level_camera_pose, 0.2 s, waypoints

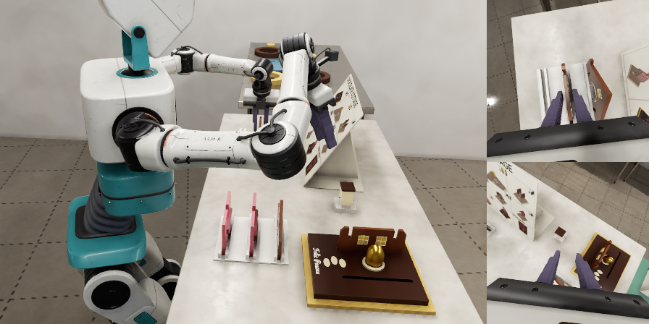R 222 467 1007, 38 91 15, 39 0 -92, 40. L 80 669 1533, 2 96 29, 100 0 -6, 25. Base. Camera 736, 1 47 88, 100 -2 0
R555617502538591515539500408040 L520667633502596529600500494025 B500500500

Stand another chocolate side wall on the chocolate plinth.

R555617502537591515538500408040 L520669634503596529600499493025
